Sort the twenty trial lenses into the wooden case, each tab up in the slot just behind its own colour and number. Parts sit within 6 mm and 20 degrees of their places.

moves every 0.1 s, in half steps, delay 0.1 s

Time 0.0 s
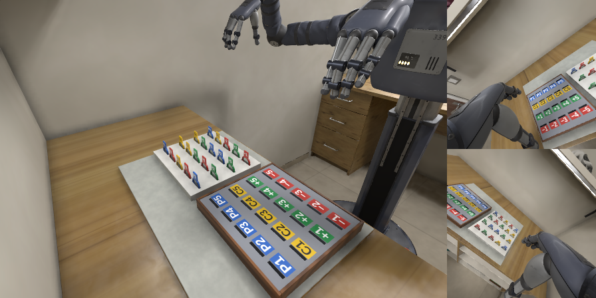C532 R518531468500600500422500438096t515488623i521606624m504606625r487607622l472604602e560534541 L554532354500600500578500562096t515512623i521394624m504394625r487393622l472396602e640515334

hold
B505500500
B518500500
L497502497 B533500500
B545500500
B551500500
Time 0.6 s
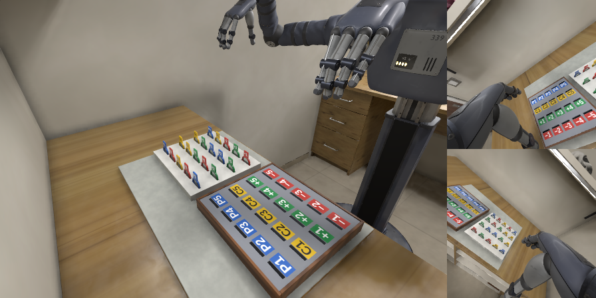C532 R509531461500600500422500438096t515488623i521606624m504606625r487607622l472604602e550534533 L545531346500600500578500562096t515512623i521394624m504394625r487393622l472396602e630515326

B549500500
B540500500
B526500500
B511500500
hold
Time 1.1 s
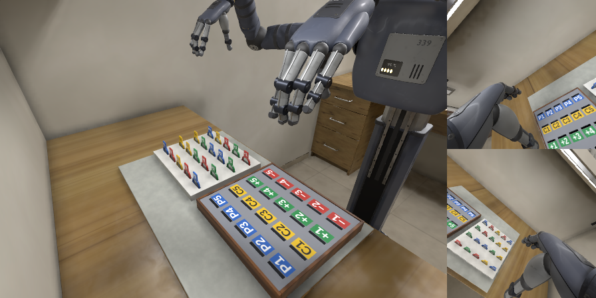C532 R493532448500600500422501438096t515488623i521606624m504606625r487607622l472604602e536534521 L529533333501600500578499562096t515512623i521394624m504394625r487393622l472396602e615515315

hold
hold
hold
R497502497
hold
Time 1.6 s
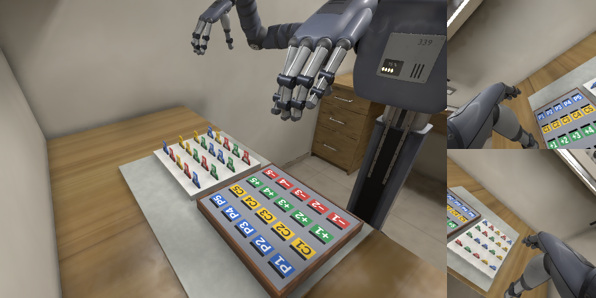C532 R494532449500600500422500438096t515488623i521606624m504606625r487607622l472604602e536534522 L530532334500600500578500562096t515512623i521394624m504394625r487393622l472396602e616515315

hold
hold
hold
hold
R500490500e500488500 L500490500e500488500
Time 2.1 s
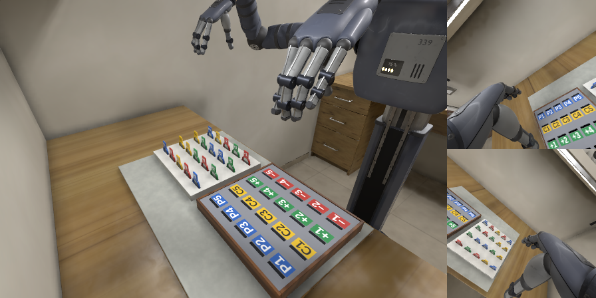C532 R494531449500600500422500438096t515488623i521606624m504606625r487607622l472604602e536534522 L530532334500600500578500562096t515512623i521394624m504394625r487393622l472396602e616515315

R500472500e500472500 L500472500e500472500
R502454500e498458498 L502454500e500458500
R502448500e497454497 L502448502e498454502
R500450500e498454498 L502450500e498454502
R500462500e500460500 L500462500e500462500
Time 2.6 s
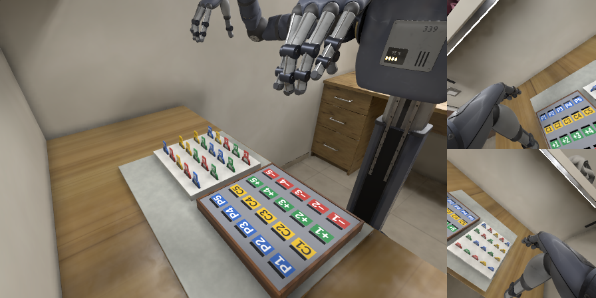C532 R494520449500600500422500438096t515488623i521606624m504606625r487607622l472604602e536523521 L530520334500600500578500562096t515512623i521394624m504394625r487393622l472396602e615504315

R500466500e500464500 L500466500e500466500
R500472500e500468500 L500472500e500470498
R500484500e505480503 L500484500e502480498
hold
hold
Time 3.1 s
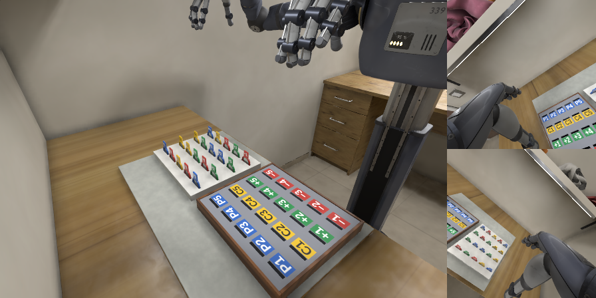C532 R494514449500600500422500438096t515488623i521606624m504606625r487607622l472604602e536516522 L530515334500600500578500562096t515512623i521394624m504394625r487393622l472396602e616498315

hold
hold
hold
Ri499500500m500495500r500499500
R502498500i497500500m500471496r500482501l500495503
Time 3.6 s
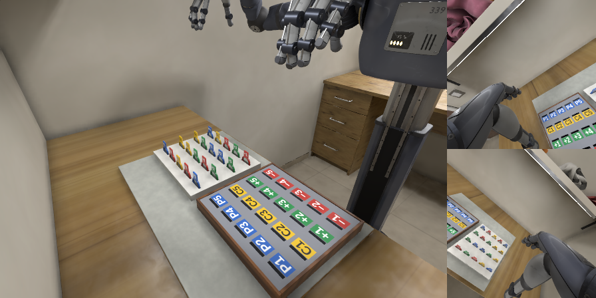C532 R494514449500600500422500438096t515488623i521606624m504605625r487606622l472604602e536517522 L530515334500600500578500562096t515512623i521394624m504394625r487393622l472396602e616498315

Ri495500500m501446477r501452490l503467506
Ri495500500m502447460r502437461l507440489
Rm502468455r502455449l507442460
Rl502469454
Rm500499489r501498480l501494469 L502500500
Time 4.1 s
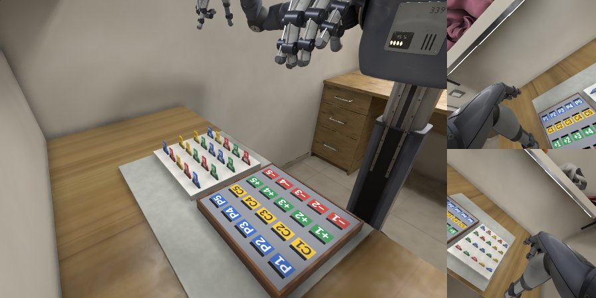C532 R494514449500600500422500438072t515488623i515605624m506544578r490540575l478537572e536516522 L530515334500600500578500562096t515512623i521394624m504394625r487393622l472396602e616498315

Rm500499496l501501491
R500500500t500503501i500492502r500500495l501501496
R500504500t500511502i500483502 L502498500
R500510500t500511501i500484501 L503496497
R500522498500502500500t500512500i500489500 L507492496
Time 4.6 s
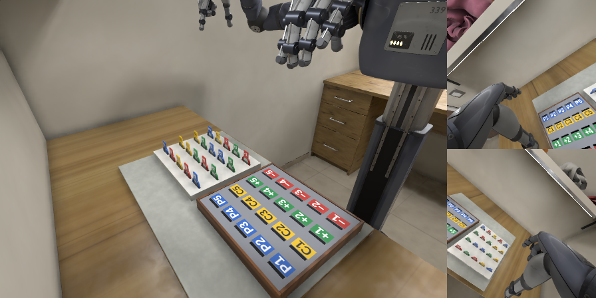C532 R494515449500600500422500438055t515497625i515590626m506543574r490540566l479539560e537517522 L530514334500600500578500562096t515512623i521394624m504394625r487393622l472396602e616498315

R499536496500504500500t500510500i500490500 L511488495
R497550497498504502500t500511500i500488500 L515486493
R497562497498506502500t500512500i500489500 L517484492
R497574497498506502500t500511500i500488500 L521480491
R497582495498506502500t500510500i500488500 L523478491
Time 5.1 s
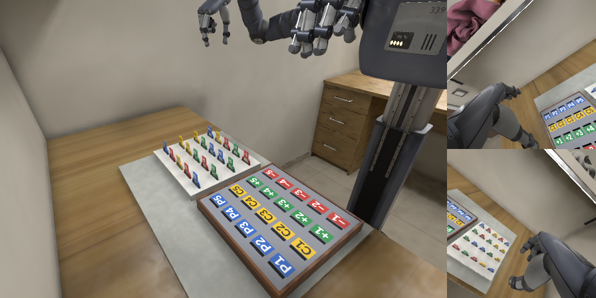C532 R493530448499600499419498441031t515513625i515575626m506543574r490540566l479539560e539532520 L535510332500600500578500562096t515512623i521394624m504394625r487393622l472396602e619496313

R497584495500508502500t500509500i500489500 L525476491
R497582495500508502500t500510500 L524476489
R499584494498508502500t500510500 L524476487
R498584492498508502500t500502499i500496499 L522478489
R496582493498506502500t500505499i501492498m500500498r500500497l500500497 L521480491
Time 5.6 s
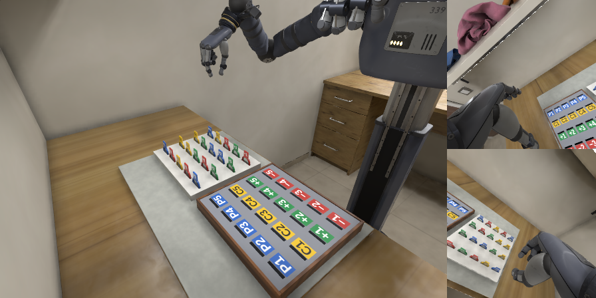C532 R492554446497600498415496448012t515526625i515563626m506543574r490540566l479539560e549549519 L541504329500600500578500562096t515512623i521394624m504394625r487393622l472396602e623494310

R497582495498506502500t500501500i500499500m500501500r501500500l500499500 L519482492
R497576495498506502500t500505499i500498499r501500500l500500499 L517484492e513484495
R497564495498506502500t500507499i500497499m500500497r500501498l500501498 L513486495e517480494
R497548497t500502500i500503500m500500501r499500501l500500501 L509490496e517484494
R500534498500504500500 L505494497e510486498
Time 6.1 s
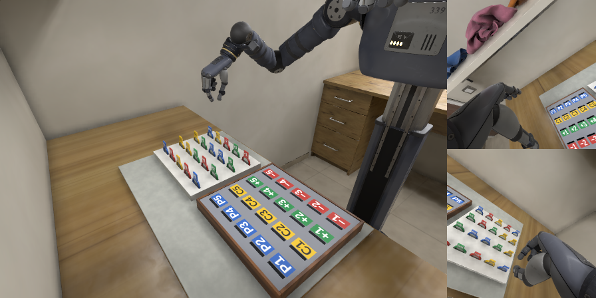C532 R491573445495600497413494452004t515532623i516558624m506544572r490541564l478540558e558559518 L545500327500600500578500562096t515512623i521394624m504394625r487393622l472396602e627490309

R500522500i499505501m500500502r500500502l500500502 Le508490498
R500512500i499502501m500500501 L502500500
R500506500l501500500
hold
R500500500
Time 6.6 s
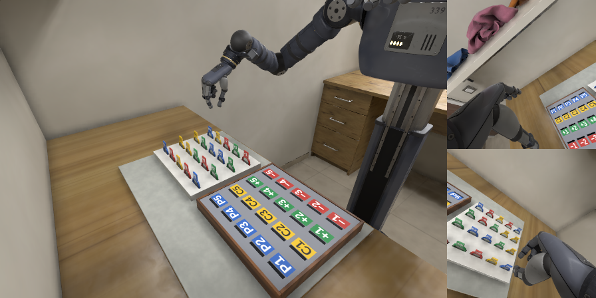C532 R491576445495600497412494453008t515530624i515563626m506544574r490540566l479539560e559560517 L545500327500600500578500562096t515512623i521394624m504394625r487393622l472396602e628489308

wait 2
R498506500
R494512501
R488526503
R482538504
R480550504
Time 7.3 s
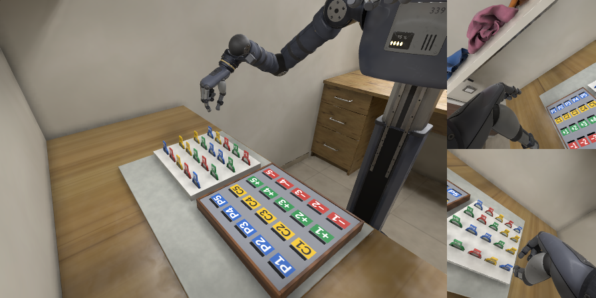C532 R488582445495600497412494453008t515530624i515563626m506544574r490540566l479539560e561562517 L545500327500600500578500562096t515512623i521394624m504394625r487393622l472396602e628489308

R480556504
R484550503
R492538502
R497524503
R500514500
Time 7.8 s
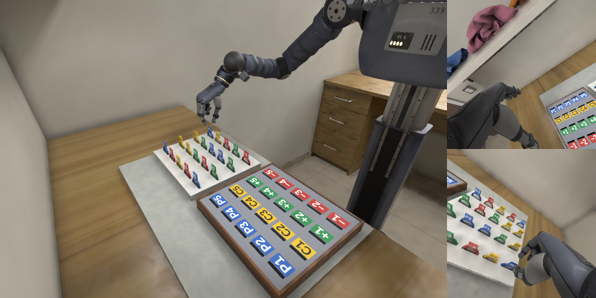C532 R485594446495600497412494453008t515530624i515563626m506544574r490540566l479539560e563564515 L545500327500600500578500562096t515512623i521394624m504394625r487393622l472396602e628489308

R502508500
R500504500
hold
hold
hold
R500512500t500504500i501494500
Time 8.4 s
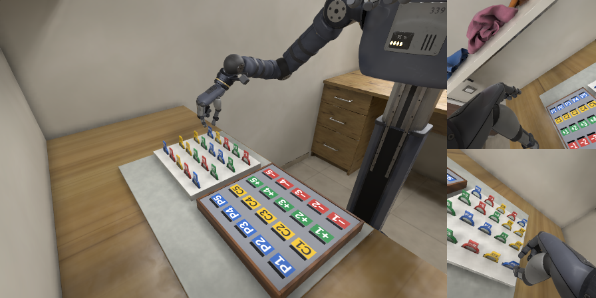C532 R485595446495600497412494453008t515530624i515563626m506544574r490540566l479539560e564565515 L545500327500600500578500562096t515512623i521394624m504394625r487393622l472396602e628489308

R500522500
R500524500t500504500i501494500
R498518500t500504500i501494500
R500512500i501494500
R500506500t500503500i501494499
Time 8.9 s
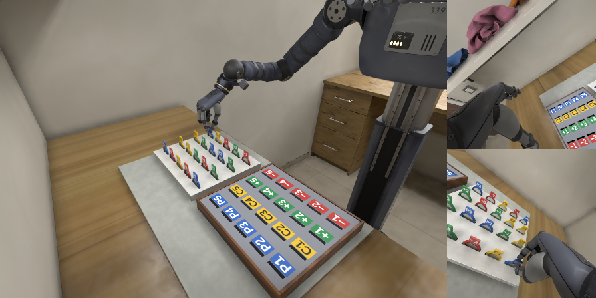C532 R485600446495600497412494453000t515535624i516556626m506544575r490540566l479539560e565566514 L545500327500600500578500562096t515512623i521394624m504394625r487393622l472396602e628489308

Rt499504500i500496499
Rt500501500
R500492500t501505498i501494498m500500498r500500499l500500499
R500482500t501506497i501491497m500500497r500500497l500500497
R500462500t501507497m500500497
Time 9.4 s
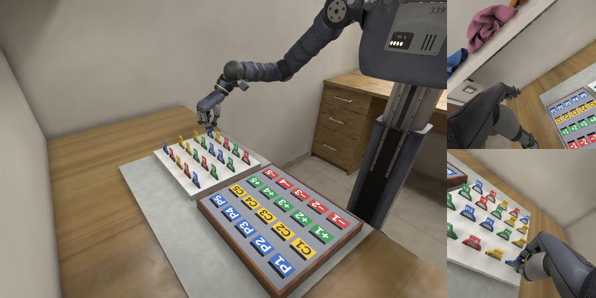C532 R485599446495600497412494453000t515537624i517552626m506544574r490540565l479539559e565566515 L545500327500600500578500562096t515512623i521394624m504394625r487393622l472396602e628489308

R501444494m500500497r500500497l501500497
R504430472i501493498m500500497r500500497l501501498
R509428447m500500497l501501498
R511450420m500500497r500500497l500500498
R513476401
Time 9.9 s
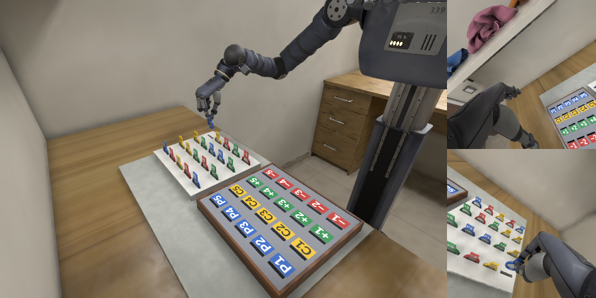C532 R486583438495600497412494453000t515537624i517551626m506544569r490540561l479540555e555564509 L545500327500600500578500562096t515512623i521394624m504394625r487393622l472396602e628489308

R515492392m500500497r500501498l500500498
R515498390
R515500392
R515500392m500501499r499501499l500501499
R515498392
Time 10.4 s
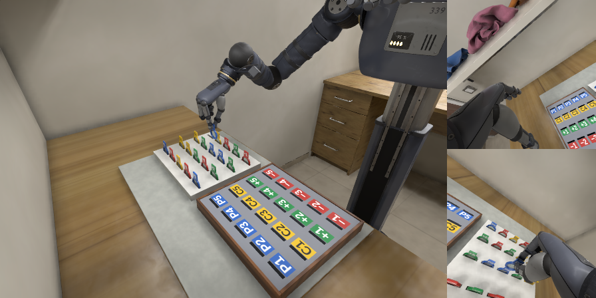C532 R490582409495600497412495453000t515536624i517551625m506544565r491541559l479540553e546569484 L545500327500600500578500562096t515512623i521394624m504394625r487393622l472396602e628489308

R515498392
R515500392
R516500394 L500500500
R516500394
R515498392
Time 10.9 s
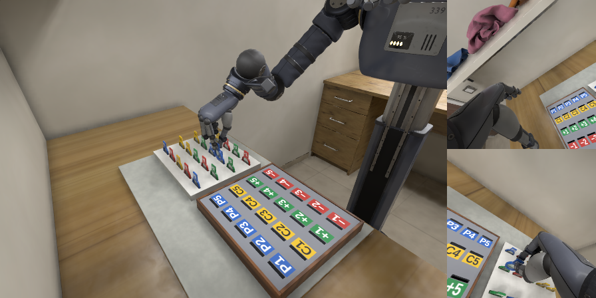C532 R494581379495600497412495453000t515536624i517551625m506545565r490542558l479541552e543569457 L545500327500600500578500562096t515512623i521394624m504394625r487393622l472396602e628489308

R515498392
R516502394e497470419
R514512405e494466436
R512522422e503476446
R508534451
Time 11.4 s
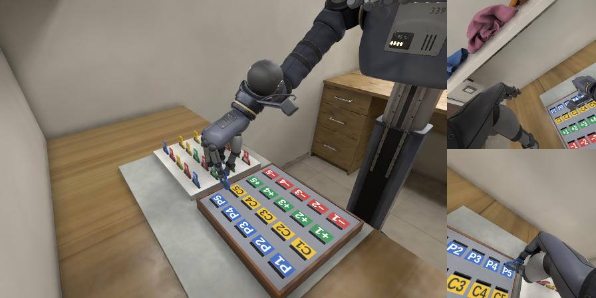C532 R498583350495600497412495453000t515536624i517551625m506545565r490542558l479541552e543562436 L545500327500600500578500562096t515512623i521394624m504394625r487393622l472396602e628489308

R503542477
R501534494
R500522500
R500512502
R500506502
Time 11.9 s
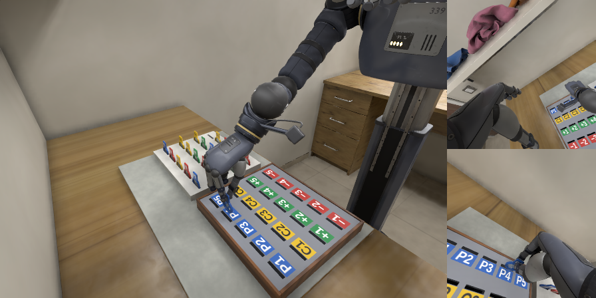C532 R498591345495600497412494453000t515536624i517551625m506545565r490542558l479541552e546563434 L545500327500600500578500562096t515512623i521394624m504394625r487393622l472396602e628489308

hold
hold
hold
R500500498498500502500
R497502497497500505500
R495506497497500505500
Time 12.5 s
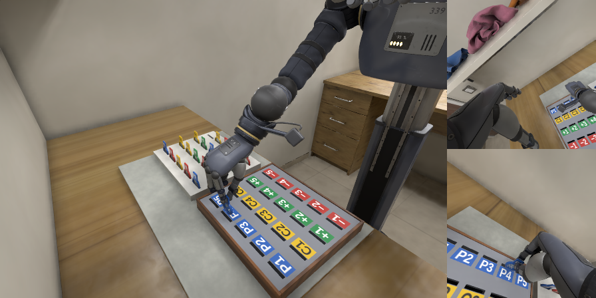C532 R498592345494600496412493453000t515536624i517551625m506545565r490542558l479541552e546563434 L545500327500600500578500562096t515512623i521394624m504394625r487393622l472396602e628489308

R498508500497500505500
R502510502
R502512502498500502500
R500512502498500502500
R500512500
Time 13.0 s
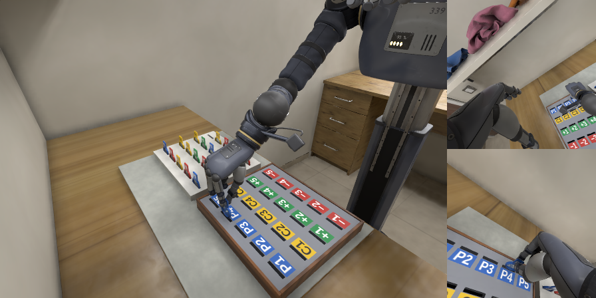C532 R498595345491599494412489453000t515536624i517551625m506545565r490542558l479541552e547565436 L545500327500600500578500562096t515512623i521394624m504394625r487393622l472396602e628489308

R500510500
R502510500
R502512500
R500512500
R500508502
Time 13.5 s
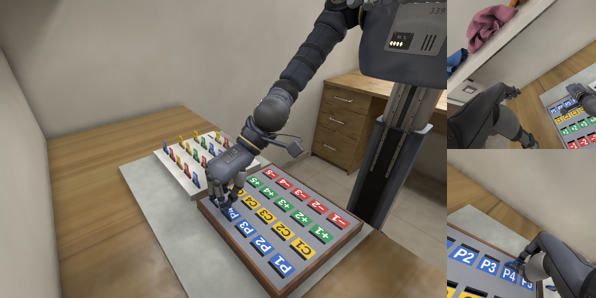C532 R498598345490599494412489453000t515536624i517551625m506545565r490542558l479541552e548566436 L545500327500600500578500562096t515512623i521394624m504394625r487393622l472396602e628489308

R500504502
hold
hold
hold
Rt500504499i500497499
R502500502t500501500i500501500
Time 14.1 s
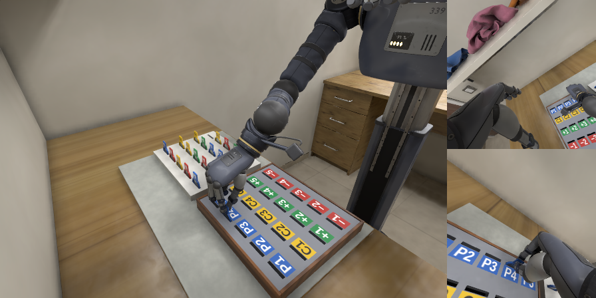C532 R498599345490599494412489453000t515536624i517551625m506545565r490542558l479541552e548566436 L545500327500600500578500562096t515512623i521394624m504394625r487393622l472396602e628489308

R504500501t500498500
R504498501t500497500i499503501
R502496502t500497500i499505501
R500490502t500493500i498515501m500499502r500500502l500500502
R501472504t500495500i498515500m500499505r500499505l501498503
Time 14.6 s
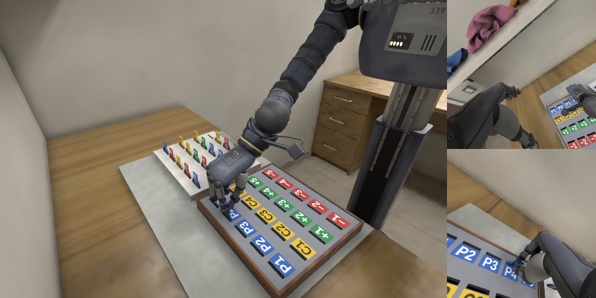C532 R499598346491599494412489453003t515531624i516555627m506545565r490542558l478541553e548566437 L545500327500600500578500562096t515512623i521394624m504394625r487393622l472396602e628489308

R500456510t500498500i499509499m500500506r500500504l500499505
R497458542t500502500m500500502r500500503l500499504
R494468577502500498500t500502500i500499499m500500502r500500502l500500503
R493484600i500499500m500500502r500500502e484514585
R493494608502500498500r500500502l501500502e486514595
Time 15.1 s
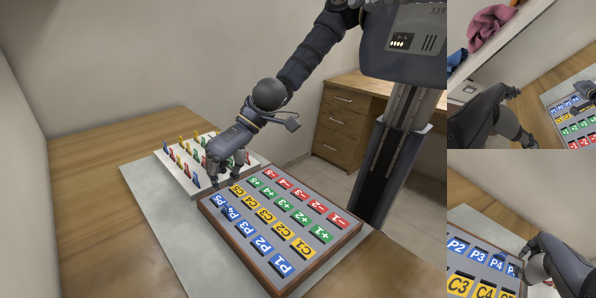C532 R498589360491599494412489453008t515530624i515563625m506544571r490541564l478539558e545568449 L545500327500600500578500562096t515512623i521394624m504394625r487393622l472396602e628489308

R491500610m500500502
R493500608502500498500m500500502r500499501
R492500606r500499501
R493500608502500498500m500500502
R491500608
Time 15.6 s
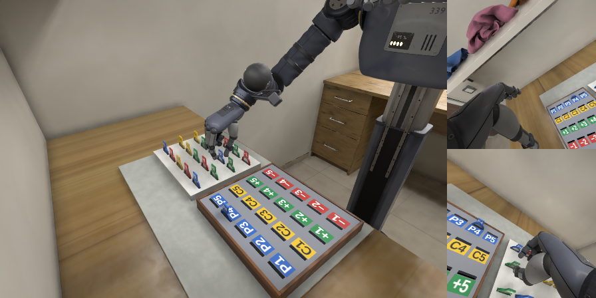C532 R496589390492600495412491453008t515530624i515564626m507544574r490540566l479539560e545570477 L545500327500600500578500562096t515512623i521394624m504394625r487393622l472396602e628489308

R491500608502500498500
R493502608
R493502608502500498500e515462607
R493502608
R492506604502500498500
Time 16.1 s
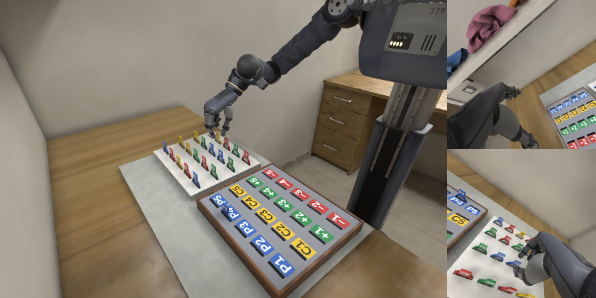C532 R493589420494600495412492453008t515530624i515563626m507544575r490540566l479539560e549562506 L545500327500600500578500562096t515512623i521394624m504394625r487393622l472396602e628489308

R494512587
R496518564502500500500
R497522535
R499522513
R498516502
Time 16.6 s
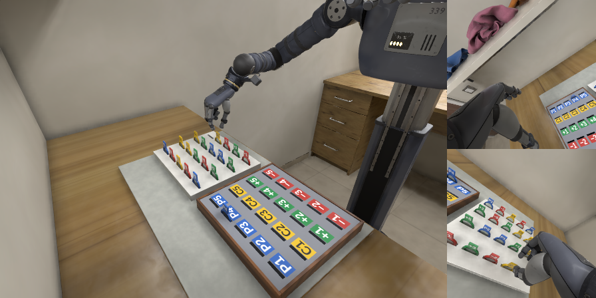C532 R492594435494600496412493453008t515530624i515563626m507544575r490540566l479539560e555555519 L545500327500600500578500562096t515512623i521394624m504394625r487393622l472396602e628489308

R500508500
hold
hold
R500512500t500503500i500495500
R500524498t500504500i501494500
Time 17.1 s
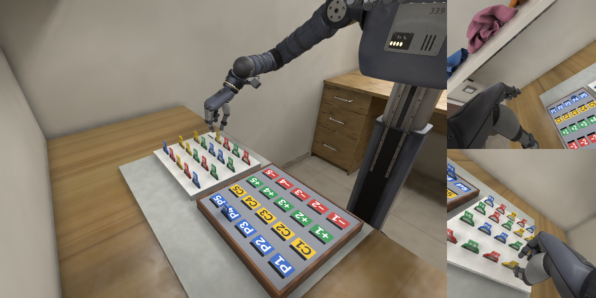C532 R492596435494600496412493453007t515531624i515563626m507544575r490540566l479539560e556556519 L545500327500600500578500562096t515512623i521394624m504394625r487393622l472396602e628489308

R500524498t500504500i501494500
R500520500t500504500i501494500
R502514500t500504500i501494500
R502506500i501494499
Rt500504500
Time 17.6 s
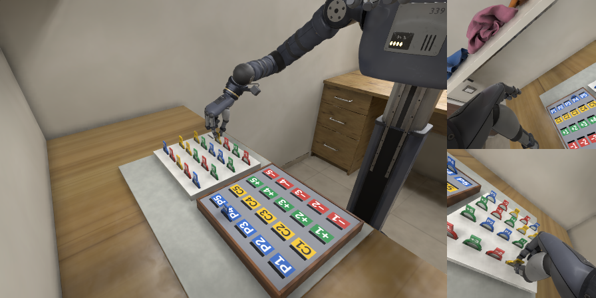C532 R492600435494600497412493453000t515536624i517554626m507544575r490540566l479539560e557558518 L545500327500600500578500562096t515512623i521394624m504394625r487393622l472396602e628489308

R500498500t500501500
R500492500t501505498i501494498m500500498r500500499l500500499
R500482500t501507497i501492497m500500497r500500497l500500497
R500464500m500500497
R501446496m500500497r500500497
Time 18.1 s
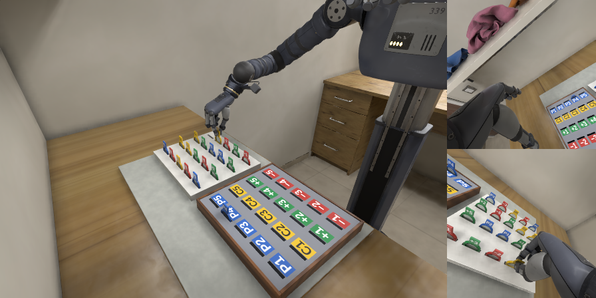C532 R492596435494600497412493453000t515537624i517552625m507544572r490540563l479539557e556556519 L545500327500600500578500562096t515512623i521394624m504394625r487393622l472396602e628489308

R509432476i501493498m500500497r500500497l501501498
R518428453m500500497l501501498
R525448427m500500497r500500497l501501498
R531476409m500500497r500501497l500500498
R536492400
